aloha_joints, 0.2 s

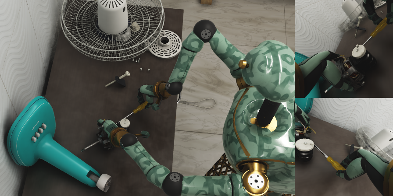R joints 132 23 28 122 65 52 -33, 422 -168 53, 10 19 -98, 75 -66 -5, 10, tips 13 26 105, 16 49 106, 4 49 105. L joints 92 10 73 62 92 29 -172, 531 -36 49, 13 -11 -99, -68 72 -17, 71, tips 4 1 103, 19 -84 106, 4 -81 105. Torso joints 569. Camera 373 714 1615, 2 -50 -86, -100 -9 3
[1.598, 0.176, 1.268, 1.079, 1.601, 0.509, -2.996, 0.88, 0.004, 0.001, 0.103, 0.019, -0.084, 0.106, 0.004, -0.081, 0.105, 2.309, 0.404, 0.495, 2.124, 1.129, 0.900, -0.581, 0.13, 0.013, 0.026, 0.105, 0.016, 0.049, 0.106, 0.004, 0.049, 0.105, 0.569]

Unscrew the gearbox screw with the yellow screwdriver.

[1.586, 0.177, 1.267, 1.079, 1.599, 0.496, -3.000, 0.69, 0.015, -0.047, 0.094, 0.017, -0.054, 0.107, 0.003, -0.064, 0.104, 2.320, 0.497, 0.477, 1.995, 1.427, 0.738, -0.931, 0.01, 0.015, 0.043, 0.098, 0.016, 0.035, 0.100, 0.004, 0.046, 0.104, 0.568]
